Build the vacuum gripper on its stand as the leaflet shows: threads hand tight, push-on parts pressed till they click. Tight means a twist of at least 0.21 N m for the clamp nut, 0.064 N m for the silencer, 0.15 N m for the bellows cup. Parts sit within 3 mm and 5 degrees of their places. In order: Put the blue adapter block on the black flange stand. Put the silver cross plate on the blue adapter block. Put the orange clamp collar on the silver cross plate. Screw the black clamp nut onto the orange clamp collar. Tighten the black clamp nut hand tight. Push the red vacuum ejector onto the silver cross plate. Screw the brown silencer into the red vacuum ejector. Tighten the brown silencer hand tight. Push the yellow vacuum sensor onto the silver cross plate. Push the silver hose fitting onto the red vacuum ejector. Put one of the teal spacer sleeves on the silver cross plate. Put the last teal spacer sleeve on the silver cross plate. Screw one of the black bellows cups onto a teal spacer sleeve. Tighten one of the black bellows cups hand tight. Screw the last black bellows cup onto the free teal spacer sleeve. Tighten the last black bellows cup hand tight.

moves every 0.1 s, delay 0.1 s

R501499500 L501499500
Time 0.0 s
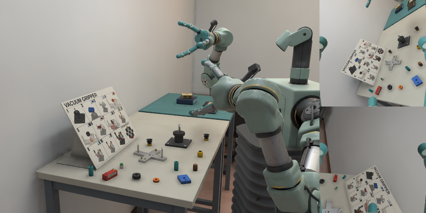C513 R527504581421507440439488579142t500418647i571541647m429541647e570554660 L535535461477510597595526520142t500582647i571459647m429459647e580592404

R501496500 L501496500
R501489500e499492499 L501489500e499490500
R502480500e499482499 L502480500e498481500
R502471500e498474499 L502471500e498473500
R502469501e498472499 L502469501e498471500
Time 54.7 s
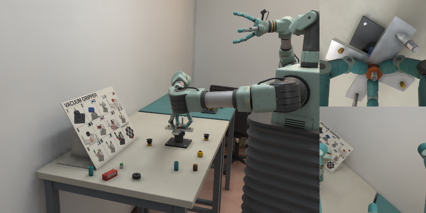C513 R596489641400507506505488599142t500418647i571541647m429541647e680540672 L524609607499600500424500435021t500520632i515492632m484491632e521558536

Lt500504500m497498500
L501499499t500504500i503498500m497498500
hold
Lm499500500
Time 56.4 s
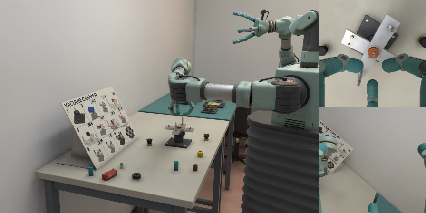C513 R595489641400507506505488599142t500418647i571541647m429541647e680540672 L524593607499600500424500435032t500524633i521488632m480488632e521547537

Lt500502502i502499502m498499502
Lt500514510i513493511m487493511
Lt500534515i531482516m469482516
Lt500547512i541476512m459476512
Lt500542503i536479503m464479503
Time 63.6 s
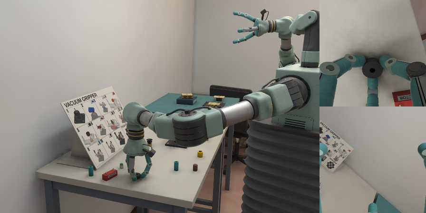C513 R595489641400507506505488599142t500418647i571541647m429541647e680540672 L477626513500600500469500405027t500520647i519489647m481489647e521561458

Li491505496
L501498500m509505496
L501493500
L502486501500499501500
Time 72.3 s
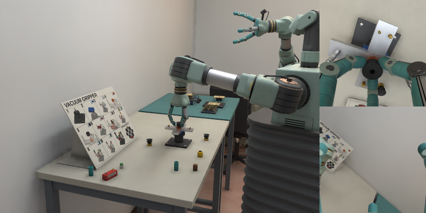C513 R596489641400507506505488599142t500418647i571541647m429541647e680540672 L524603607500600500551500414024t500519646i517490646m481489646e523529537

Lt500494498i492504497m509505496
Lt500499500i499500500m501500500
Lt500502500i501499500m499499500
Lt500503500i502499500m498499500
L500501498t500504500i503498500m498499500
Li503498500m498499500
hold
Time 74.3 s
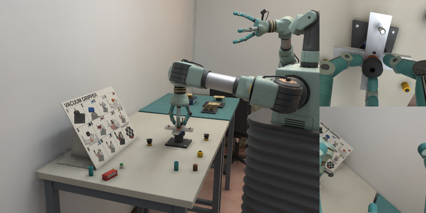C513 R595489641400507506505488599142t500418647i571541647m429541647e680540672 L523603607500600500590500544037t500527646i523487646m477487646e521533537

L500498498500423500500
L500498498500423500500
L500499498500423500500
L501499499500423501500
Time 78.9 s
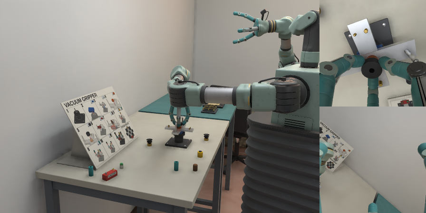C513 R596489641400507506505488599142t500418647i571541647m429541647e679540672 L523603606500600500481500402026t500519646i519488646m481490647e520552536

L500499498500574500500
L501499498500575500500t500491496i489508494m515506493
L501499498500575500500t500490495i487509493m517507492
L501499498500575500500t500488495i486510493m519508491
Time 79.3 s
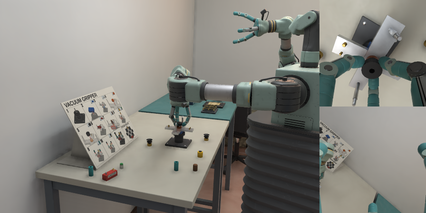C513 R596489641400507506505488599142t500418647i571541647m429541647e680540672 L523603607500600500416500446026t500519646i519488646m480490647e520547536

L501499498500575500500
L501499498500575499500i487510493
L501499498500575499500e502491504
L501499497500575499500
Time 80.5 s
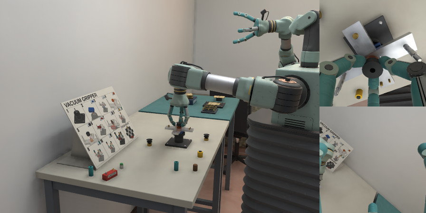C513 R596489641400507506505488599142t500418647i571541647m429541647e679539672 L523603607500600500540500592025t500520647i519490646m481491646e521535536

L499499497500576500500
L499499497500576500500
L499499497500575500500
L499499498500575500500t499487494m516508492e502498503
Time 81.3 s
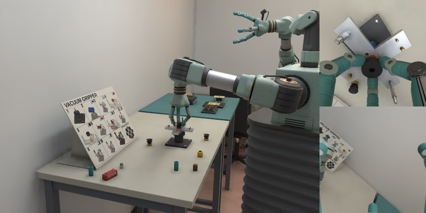C513 R596489641400507506505488599142t500418647i571541647m429541647e679539672 L523603606500600500585500448026t500519646i520490646m483490646e522530537

Lt499487494i484507493m515509492
hold
hold
hold
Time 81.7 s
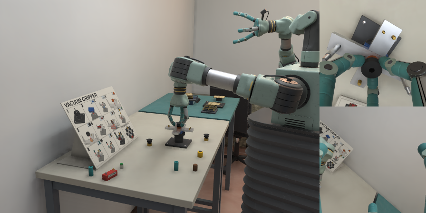C513 R596489641400507506505488599142t500418647i571541647m429541647e680539672 L523603606500600500563500422025t500519646i520489646m482490646e522529537

Lt500491496i488506495m511507495
Lt500497499i496502499m504502499
Lt500501500i501500500m499500500
Lt500502500i502499500m498499500
Lt500503500i502498500m498498500
Lt500504500i503498500m497498500
hold
Lt500503500i501499500
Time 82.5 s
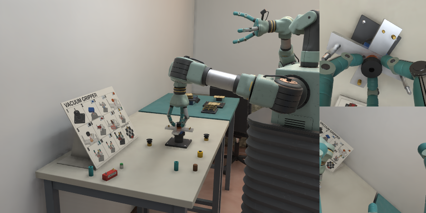C513 R595489641400507506505488599142t500418647i571541647m429541647e680540672 L523603606500600500563500422036t500525647i524487647m478487647e522529537

Lt500502500i499500500
Lt500502500m499500500
L500499499501497500500
L500499499500477500500
L500499498500454500500
L500498498500435500500
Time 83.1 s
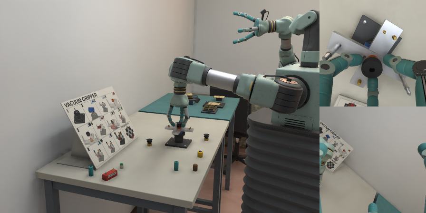C513 R596489641400507506505488599142t500418647i571541647m429541647e680540672 L523603606500600500567500426037t500527647i523487646m477487647e522530537

L501498498500428501500
L501498498500425501500
L501499498500425500500
L500499499500425500500
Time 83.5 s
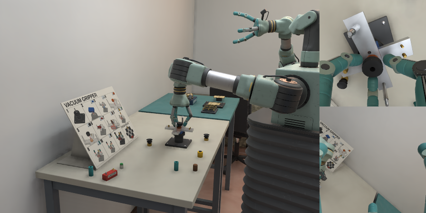C513 R596489641400507506505488599142t500418647i571541647m429541647e680540672 L523603606500600500600500492037t500527647i523487646m477487647e522531537

L500499499500425500500e499512502
L500498499500425501500
L501498498500424501500
L500498498500424501500
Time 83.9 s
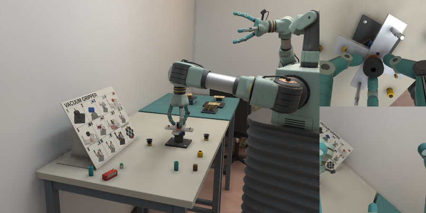C513 R596489641400507506505488599142t500418647i571541647m429541647e680540672 L523603606500600500571500570037t500527647i523487646m477487647e521534536

L500499498500425500500
L500499498500425500500
L500499498500425500500
L501499499500424500500
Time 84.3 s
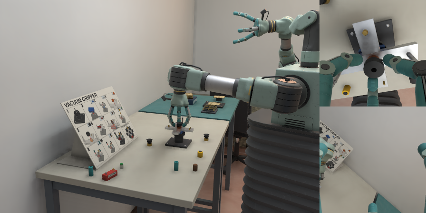C513 R596489641400507506505488599142t500418647i571541647m429541647e680540672 L523603606500600500484500599037t500527647i523487646m477487647e521537536

L501499499500425501500e500515502
L501499499500425501500
L501499498500425501500
L500499498500425500500
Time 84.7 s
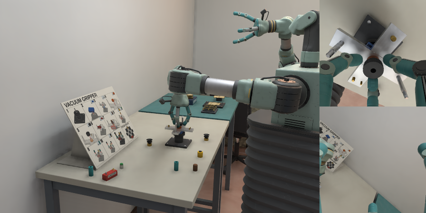C513 R596489641400507506505488599142t500418647i571541647m429541647e679540672 L523603607500600500415500552037t500527647i523487646m477487647e520542536

L500499498500425500500
L500499498500424500500
L501499498500424500500
L501499499500425500500
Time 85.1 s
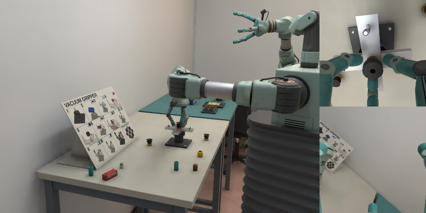C513 R596489641400507506505488599142t500418647i571541647m429541647e679540672 L523603606500600500405500470037t500527647i523487646m477487647e520546536

L501499499500425500500e502517503
L500499499500425500500
L500499498500428500500
L500498498500448500500
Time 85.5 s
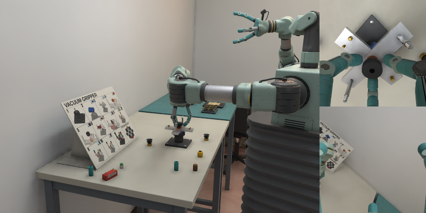C513 R596490641400507506505488599142t500418647i571541647m429541647e679540672 L523603606500600500460500408037t500527647i523487646m477487647e520551536

hold
hold
hold
hold
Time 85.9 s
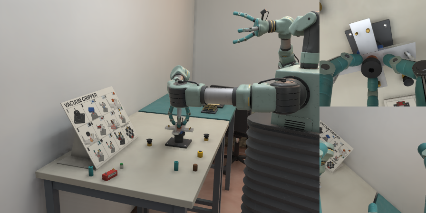C513 R595489641400507506505488599142t500418647i571541647m429541647e679540672 L523603606500600500493500400037t500527647i523487646m477487647e520552536

hold
Lt500495500i496502500m505503500
hold
Lt500495500i496502500
Lt500495500i499500500m501500500
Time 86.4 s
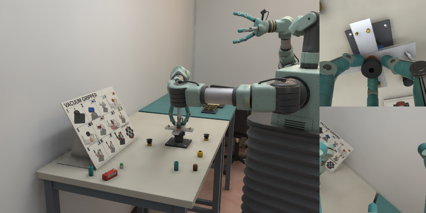C513 R596489641400507506505488599142t500418647i571541647m429541647e679540672 L523603606500600500493500400030t500522647i521488647m480489647e520552536

Lt500495500i500500499
Lt500495500
Lt500496498i493504497m508505497
Lt500492495i486508494m514509493
Lt500488494i481511492m519511490
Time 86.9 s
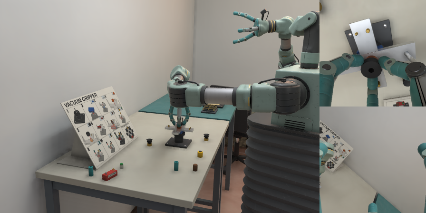C513 R596489641400507506505488599142t500418647i571541647m429541647e679540672 L523603606500600500493500400027t500519647i521488646m481489647e520552536

hold
Li483509492
L500499498t500488494
L500500498500512500500
L500500498500535500500
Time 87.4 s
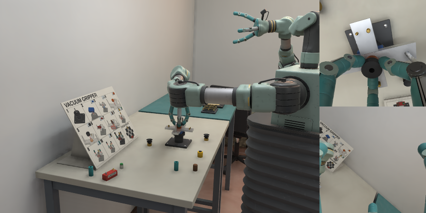C513 R596489641400507506505488599142t500418647i571541647m429541647e679540672 L523603606500600500493500400026t500519646i519489646m481490647e520552536

L500499498500557500500
L500499498500569500500
L500499498500574500500
L501499498500575500500
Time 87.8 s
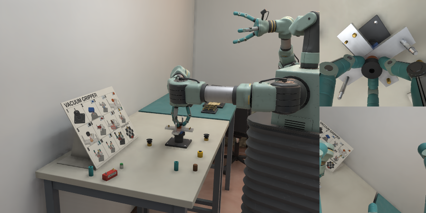C513 R596489641400507506505488599142t500418647i571541647m429541647e679540672 L523603606500600500438500422025t500518646i518488646m481490647e520548536

L501499498501575500500i485511492m518508491
L501499498501575500500
L501499498500575500500
L501499498500575500500
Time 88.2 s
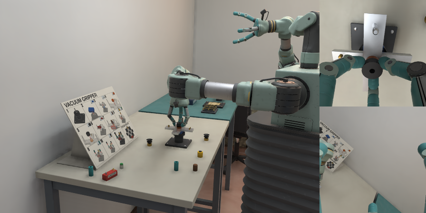C513 R595489641400507506505488599142t500418647i571541647m429541647e679540672 L523603607500600500401500485025t500519646i518489646m481490647e520544536

L501499498500575500500
L501499497500575500500i486510493m520507491
L501499497500576500500e502493504
L501499497500576500500
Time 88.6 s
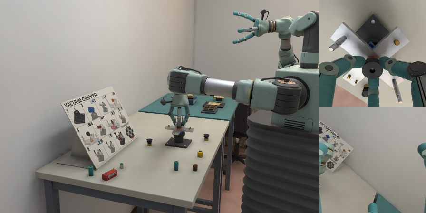C513 R596489641400507506505488599142t500418647i571541647m429541647e679540672 L523603607500600500423500564025t500519646i518489646m481490647e520539536

L500500497500575500500
L500499497500575500500
L500499497500575500500
L500499497500575500500
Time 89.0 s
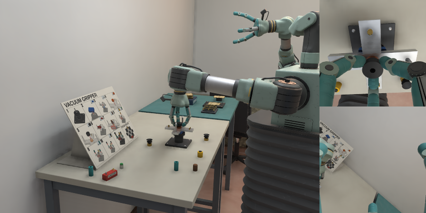C513 R596489641400507506505488599142t500418647i571541647m429541647e679540672 L523603607500600500509500600025t500520646i519490646m481491646e521536536

L500500497500575500500
L499500497500575500500
L499500497500576500500
L499499498500576500500m517507492
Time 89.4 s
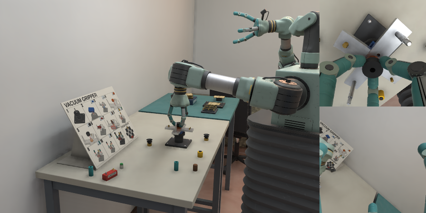C513 R596489641400507506505488599142t500418647i571541647m429541647e679540672 L523603607500600500574500567025t500520646i519490646m482490646e521533536

L499499498500575500500
L499500498500575500500
L500500498500575500500
L500500498500576500500
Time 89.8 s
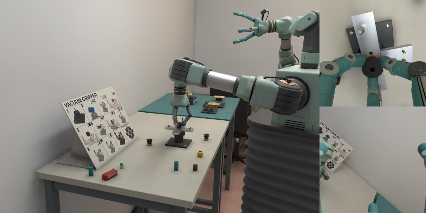C513 R596489641400507506505488599142t500418647i571541647m429541647e679540672 L523603607500600500599500489025t500520646i520490646m483490646e522531536

L500499498500563500500
L500499498500540500500m516509492
hold
hold
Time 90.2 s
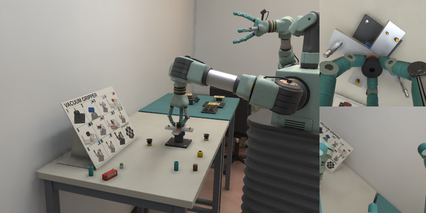C513 R595489641400507506505488599142t500418647i571541647m429541647e679540672 L523603606500600500566500425025t500520646i520490646m483489646e522529537

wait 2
Lt500490496i488506495m512507494
Lt500497499i496502499m504502499
Lt500501500i501500500m499500500
Lt500502500i502499500m498499500
Lt500503500i502499500m498498500
Lt500504500i503498500m497498500
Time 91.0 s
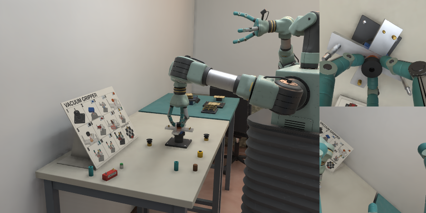C513 R596489641400507506505488599142t500418647i571541647m429541647e679540672 L523603606500600500563500422031t500522646i522489647m480488647e522529537

hold
Li501499500m497499500
Lt500502500
hold
L500499499500497500500i499499500
L500499499500477500500
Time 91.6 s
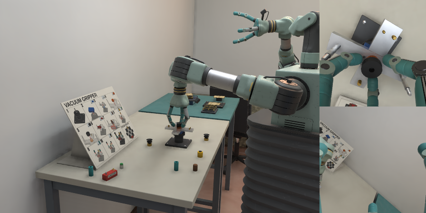C513 R596489641400507506505488599142t500418647i571541647m429541647e679540672 L523603606500600500563500422038t500526646i524487647m477487647e523529537

L500499498500454500500e499508502
L501499498500435500500
L500499498500428500500
L501498498500426500500
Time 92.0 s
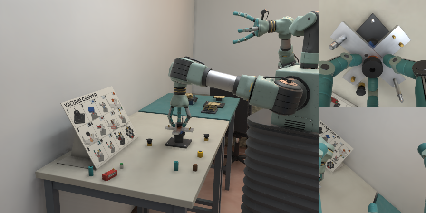C513 R596489641400507506505488599142t500418647i571541647m429541647e679540672 L523603606500600500588500453038t500527646i523486647m477487647e522530537

L500498498500425501500
L501498498500425500500
L501498499500425500500
L500499499500425500500
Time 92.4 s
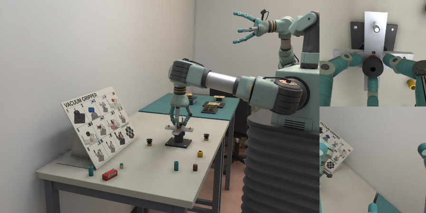C513 R596489641400507506505488599142t500418647i571541647m429541647e679540672 L523603606500600500590500544038t500527646i523486647m477487647e522533536

L500499499500425500500
L500499498500425500500e498514501
L501499498500425500500
L501499498500425500500
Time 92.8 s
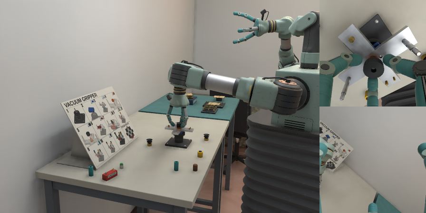C513 R596489641400507506505488599142t500418647i571541647m429541647e679540672 L523603607500600500526500597038t500527646i523486647m477487647e521536536

L500499498500425500500
L500499498500425500500
L500499498500425501500
L501499499499425500500
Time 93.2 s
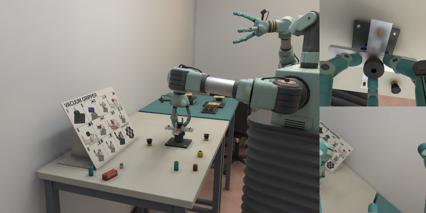C513 R596489641400507506505488599142t500418647i571541647m429541647e679540672 L523603606500600500454500589038t500527646i523486647m477487647e520538536

L501498499500425500500
L501498499500425500500
L500499498500425500500
L500499498500425500500
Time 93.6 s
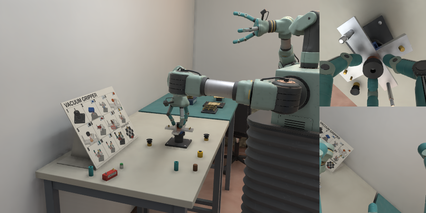C513 R596489641400507506505488599142t500418647i571541647m429541647e679540672 L523603607500600500403500524038t500527646i523486647m477487647e520542536

L500499498500425500500
L501499499500425500500e502518504
L501499499500425500500
L501499499500425500500
